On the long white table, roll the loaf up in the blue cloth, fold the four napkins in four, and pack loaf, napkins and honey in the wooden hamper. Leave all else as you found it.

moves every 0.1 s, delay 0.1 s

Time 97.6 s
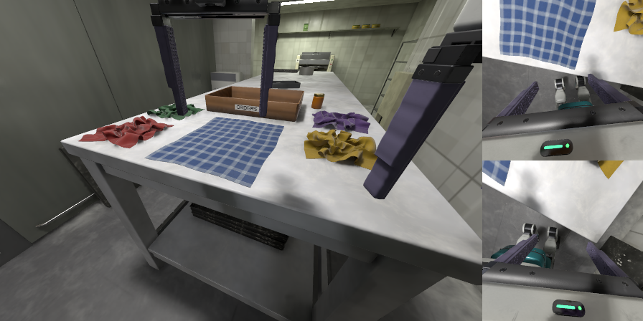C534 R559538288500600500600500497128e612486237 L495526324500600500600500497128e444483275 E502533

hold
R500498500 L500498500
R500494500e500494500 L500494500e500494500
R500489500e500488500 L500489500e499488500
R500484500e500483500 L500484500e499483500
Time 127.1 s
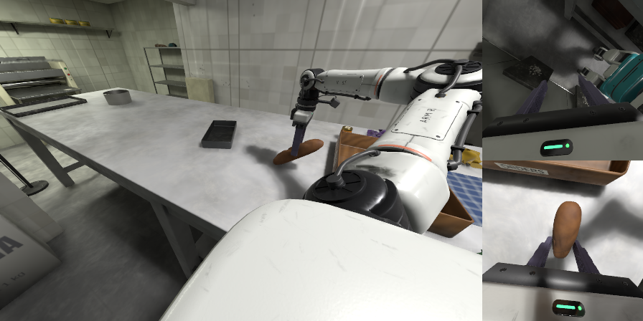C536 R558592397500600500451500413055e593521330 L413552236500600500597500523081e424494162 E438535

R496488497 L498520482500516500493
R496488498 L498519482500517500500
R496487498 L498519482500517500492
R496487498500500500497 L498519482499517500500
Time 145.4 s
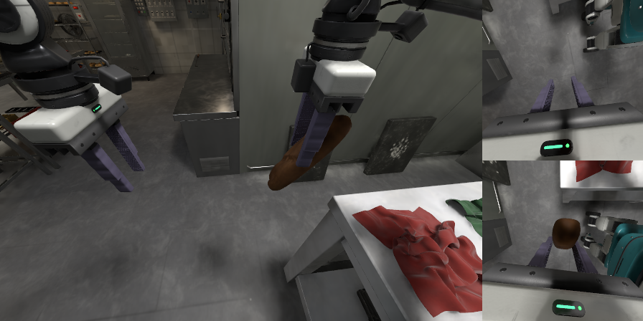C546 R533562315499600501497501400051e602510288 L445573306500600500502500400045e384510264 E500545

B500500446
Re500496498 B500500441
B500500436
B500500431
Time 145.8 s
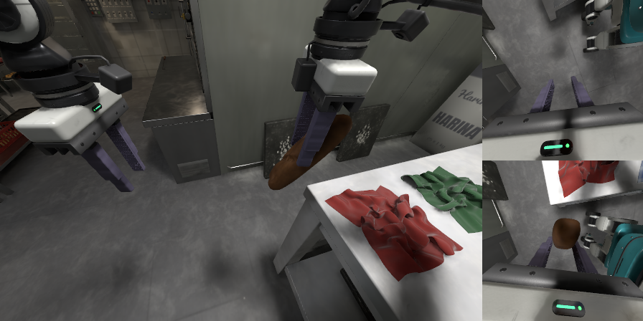C546 R533562315499600501497501400051e602509287 L446573306500600500502500400045e384509264 E500545

R501499499 L501500500 B500499428
B500499425
B500500422
B500501420
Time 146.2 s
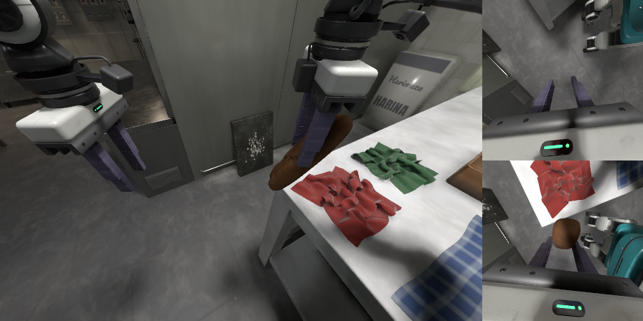C546 R534562315499600501497501400051e603508287 L446573306500600500502500400045e384509264 E500545

B500500419
B500500417
B500500416
B500500417
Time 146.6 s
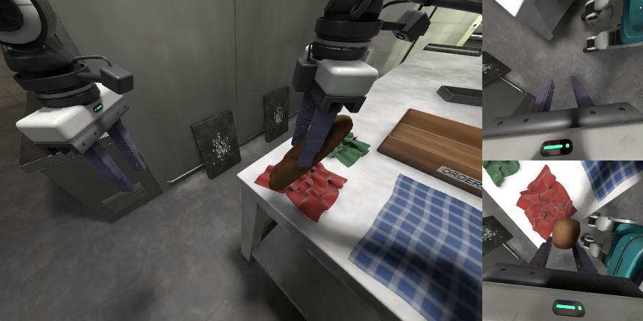C546 R534562315499600501497501400051e603508287 L446573306500600500502500400045e384509264 E500545

B500500418
B500500419
B500500420
B500500422
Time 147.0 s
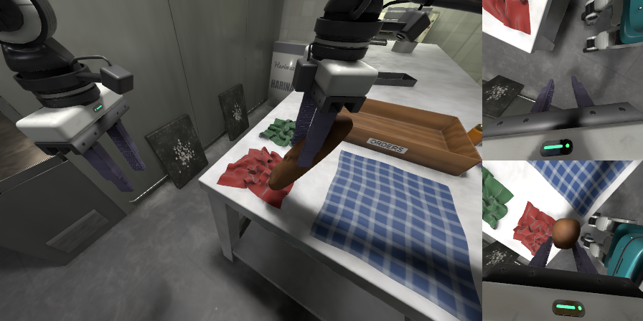C546 R534562315499600501497501400051e603508287 L446573306500600500502500400045e384509264 E500545

B500500425
B500500429
B500500433
B500500437
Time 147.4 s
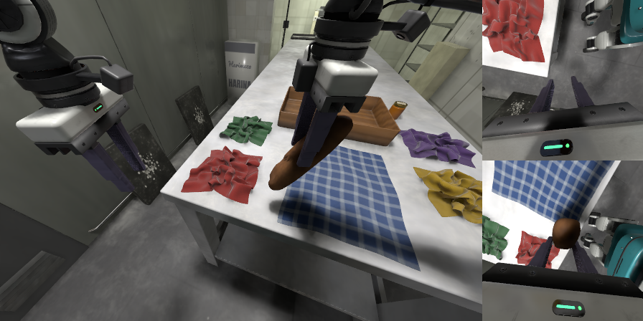C546 R534562315499600501497501400051e603508287 L446573306500600500502500400045e384509264 E500545

L499500500 B500500441
B500500446
R499499500500500499500 L499500500500500500500 B500500451
B500500457
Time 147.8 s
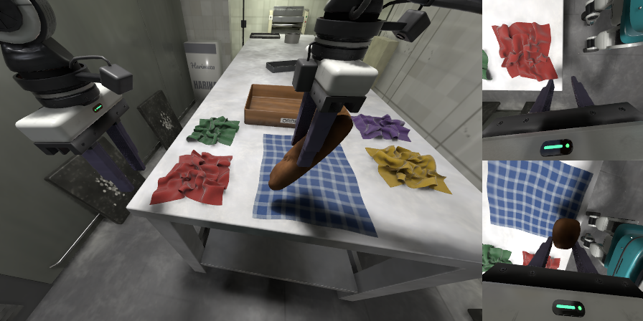C546 R534562315499600501497501400051e602508287 L445573307500600500501500400045e384509264 E500545

B500500463
L500500499 B500500470
B500500476
B500500482
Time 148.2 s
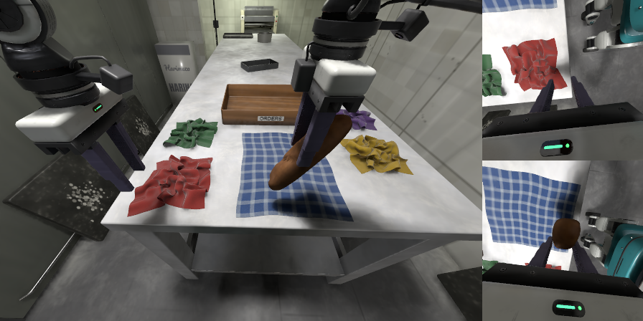C546 R533562315500600501497501400051e602508287 L445573306500600500501500400045e384509264 E500545

R499499500 L499500500 B500500489
hold
hold
hold
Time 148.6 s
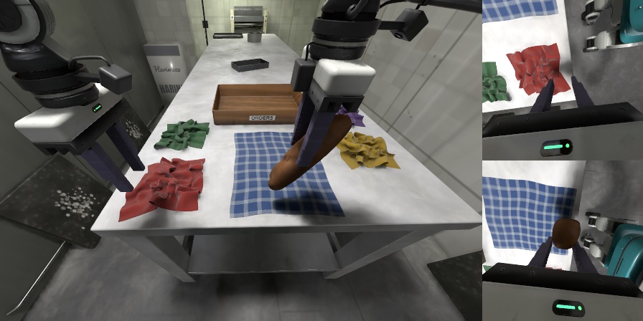C546 R533562315500600501497501400051e602508287 L445573306500600500501500400045e383510264 E500545

hold
hold
R497504510500499503500
R494509520500498506500e501505502
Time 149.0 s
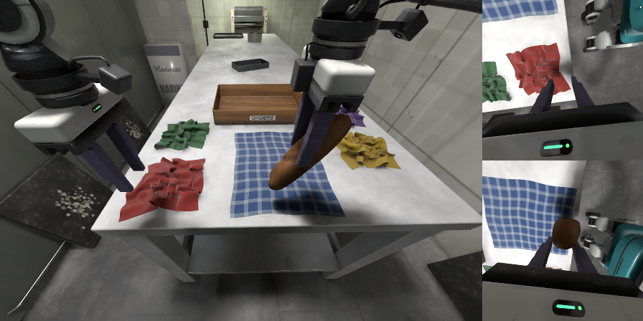C546 R533562315499600501498501400051e602508287 L445573306500600500501500400045e383510264 E500545

R493511524500498507500e500509505
R493511523500498507500e500515508
R493510522500499507500e500516508
R493510522500499507500e500510504
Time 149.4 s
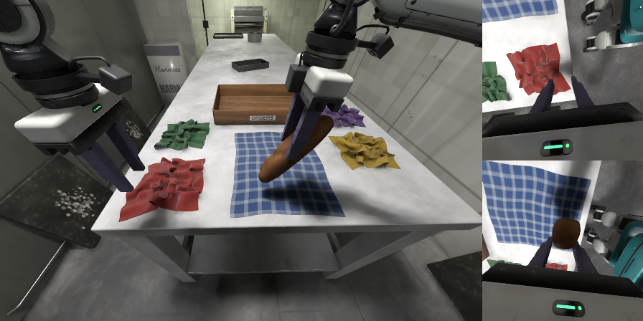C546 R530567326489599500500500400051e602513290 L445573306500600500501500400045e384510264 E500545

R495512521501498507500e501504501
R497514520501499508500e505502498
R499515517500500510500e508502496
R500516516500500511500e509503495
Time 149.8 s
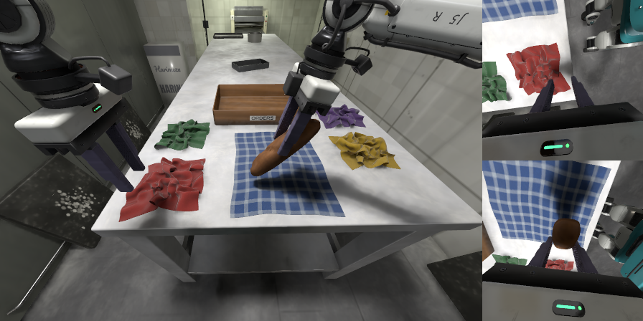C546 R528573335477597499502500400051e603516291 L445573306500600500501500400045e384510264 E500545

R501516515500500511500e509503495
R501515515500500510500e507502496
R502514513500500510500e508504496
R503513510500500510500e509504495
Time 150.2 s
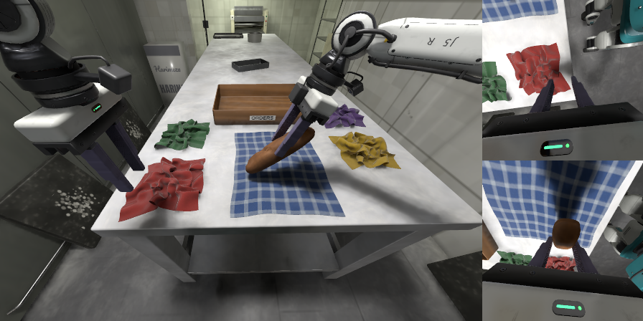C546 R528580341461592499503500400051e606517289 L445573306500600500501500400045e383510264 E500545

R505511505500500511500e512504492
R506508501501500511500e515505490
R507507500501500510500e514504490
R507508500500500510500e511504492
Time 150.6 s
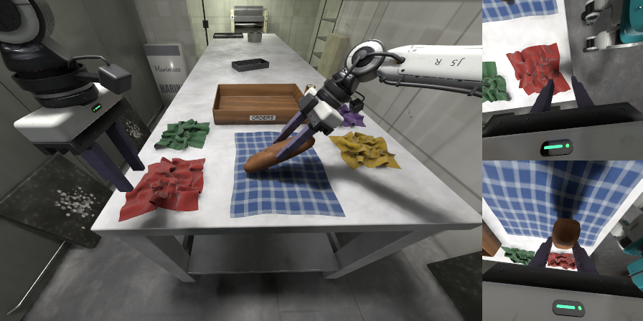C546 R530585343447585499503501400051e611519286 L445573306500600500501500400045e383510264 E500545

R507508500499500510500e509503493
R507508499499500510500e509504493
R505507499500500511500e507504495
R505508500500500511500e505503496
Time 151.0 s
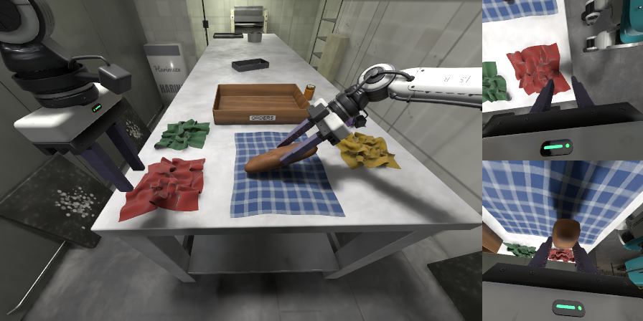C546 R533589343434575498503500400051e616521283 L445573306500600500501500400045e383509264 E500545

R504508500500500510500e503502498
R504508499500500510500e501501500
R505508499499500510500e499500501
R505507501500500510500e498501502
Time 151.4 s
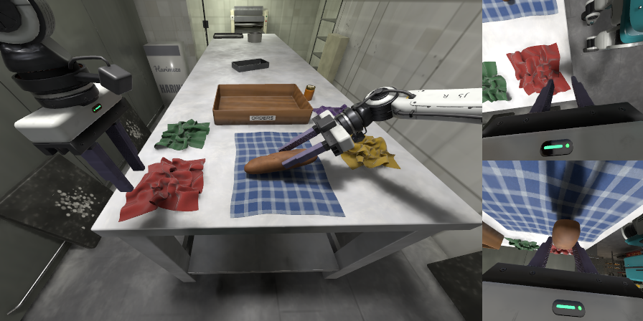C546 R535593343423563498503500400051e617522282 L445573306500600500501500400045e384510264 E500545

R502504500500500506500e498500502
hold
hold
R500499500
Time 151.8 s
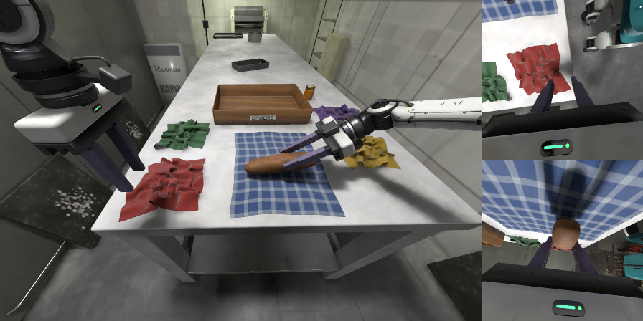C546 R536594343418558498502500400051e617523282 L445573306500600500501500400045e384510264 E500545

hold
R500500500500500501500
R500501499500500503500e499500501
R501503500500500504500e497499502
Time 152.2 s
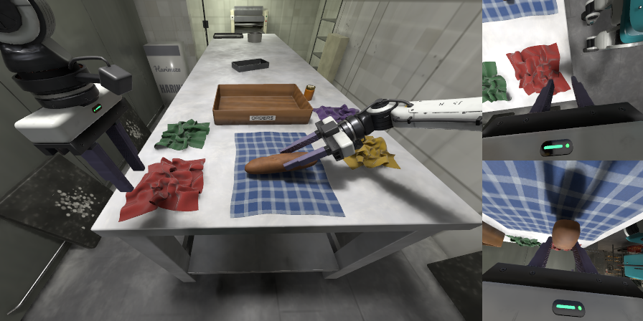C546 R536594344418557498502500400051e617523282 L445573306500600500501500400045e384510264 E500545

R502504500500500505500e496499503
R502504500500500505500e495498504
R502504500500500505500e494498505
R502504500500500504500e493498505
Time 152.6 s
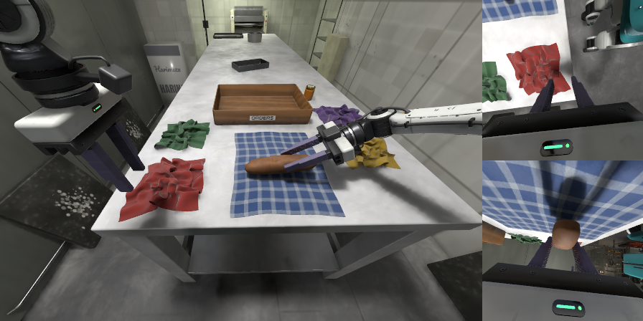C546 R536596344414551498502500400051e615523284 L445573306500600500501500400045e383510264 E500545

Re496499503
hold
hold
hold
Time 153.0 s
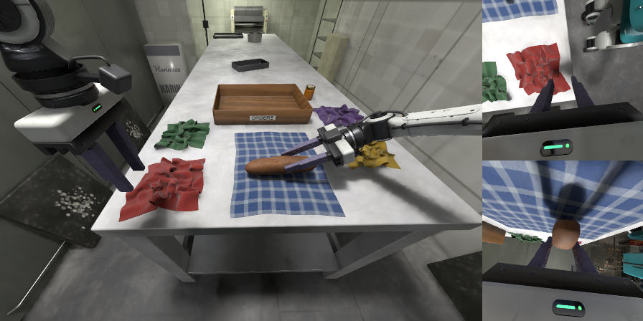C546 R537597344413549498502500400051e613522285 L445573306500600500501500400045e384510264 E500545

R500500500500500501500
R500501500
R500502500e496497502
R500502500
